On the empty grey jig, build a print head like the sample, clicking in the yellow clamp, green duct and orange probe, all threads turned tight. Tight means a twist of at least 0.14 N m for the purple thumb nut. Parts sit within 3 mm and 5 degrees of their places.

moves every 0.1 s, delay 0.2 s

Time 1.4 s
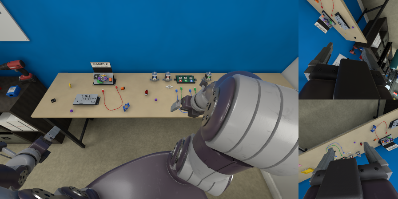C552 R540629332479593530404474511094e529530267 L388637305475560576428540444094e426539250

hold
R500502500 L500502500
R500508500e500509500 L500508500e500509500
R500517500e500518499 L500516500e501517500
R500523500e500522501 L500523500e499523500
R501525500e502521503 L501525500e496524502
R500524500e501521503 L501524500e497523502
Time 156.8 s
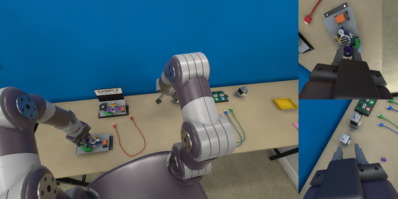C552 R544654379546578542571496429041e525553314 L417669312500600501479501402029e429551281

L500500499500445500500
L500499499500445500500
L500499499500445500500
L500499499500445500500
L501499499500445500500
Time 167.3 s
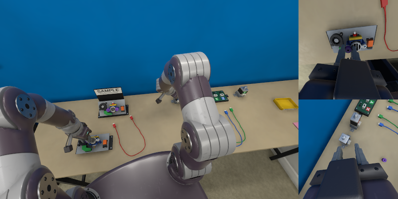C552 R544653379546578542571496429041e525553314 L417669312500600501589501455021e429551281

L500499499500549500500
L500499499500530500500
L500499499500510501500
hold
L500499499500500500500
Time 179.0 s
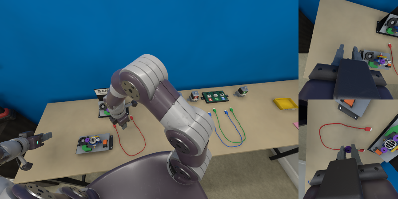C552 R462662329501600500418501558021e496550303 L372653313496577563599496511029e412555257

R472499492499454501500
R472499492499455501500
R470500490500455501500
R467501487500454501500
R466504482500456502500
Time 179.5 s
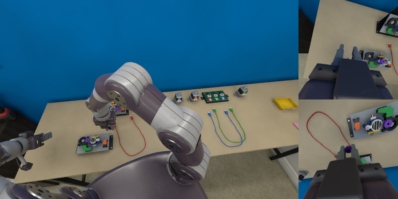C552 R443662324501600500406501466021e487554301 L372653313496577563599496511029e412555257

R467509477500460502500
R477511478500470501500
R492511484500482501500
R501509492499491501500
R503504497
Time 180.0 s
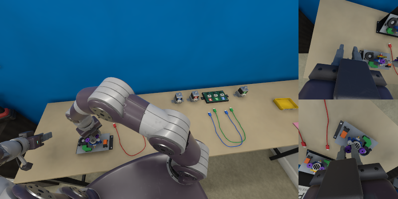C552 R431667314500600500439500421021e478561297 L372653313496577563599496511029e413554258

hold
hold
hold
hold
hold
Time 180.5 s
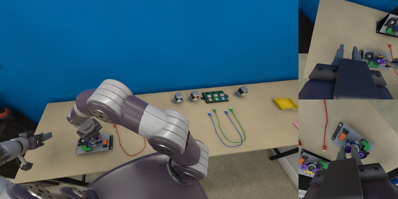C552 R431668314500600499440499420021e478562297 L372653313496577563599496511029e413554258

R503499500
hold
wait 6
R501501499
R501502499
R501502499
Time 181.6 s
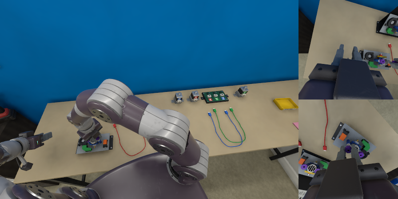C552 R432668314500600499440499420021e478562297 L372653313496577563599496511029e413554258

R501501500
R502501500
hold
R501501499
R501502499
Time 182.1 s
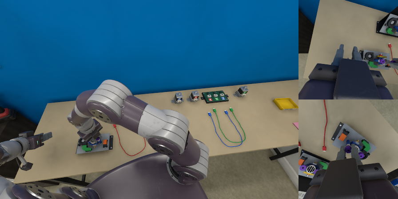C552 R432669314500600499440499420021e478562297 L372653313496577563599496511029e413554258

R501503499
hold
R501499500
hold
hold
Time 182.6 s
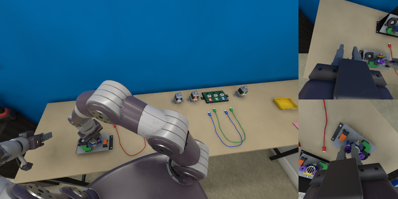C552 R431670314500600499440500420021e477563297 L372653313496577563599496511029e412555258

hold
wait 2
R501499500500523500508
R501499500500546500500
R501499500500553500500
R501499500500554499500
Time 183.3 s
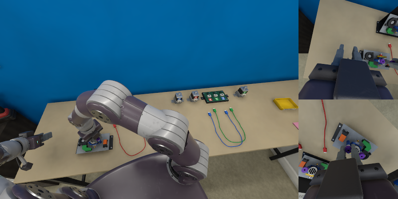C552 R432670314500600499422500437021e477563297 L372653313496577563599496511029e413554258

R501499500500554499500
R502499500501554499500
R502499500501554499500
R502499500500554500500
R502499500500554500500
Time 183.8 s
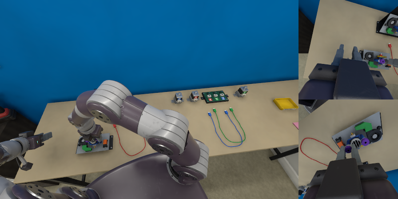C552 R432670314500600500406500534021e477563297 L372653313496577563599496511029e413554258

R502499500500555499500
R502500500500554499500
R502500500500554499500
R502500499500554500500
R502500499500554500500
